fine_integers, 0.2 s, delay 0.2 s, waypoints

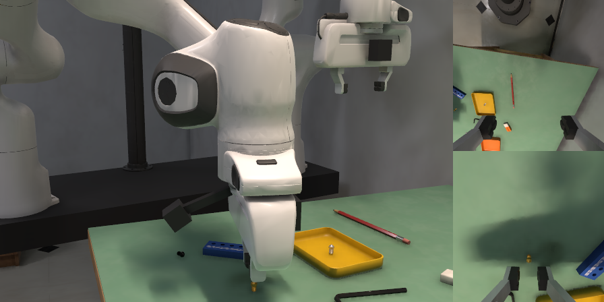R 743 -153 37, 0 0 -100, -94 35 0, 22. L 543 197 225, 0 0 -100, 0 100 0, 80. Camera 1219 -450 294, -86 47 -21, 48 88 0
74341,-15345,3679,17925,-25767,4,2169,54280,19701,22489,15,31415,1,8000

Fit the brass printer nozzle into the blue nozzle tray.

74234,-15339,3537,17834,-25912,-31,2170,54286,19729,22471,10,31416,-1,8000
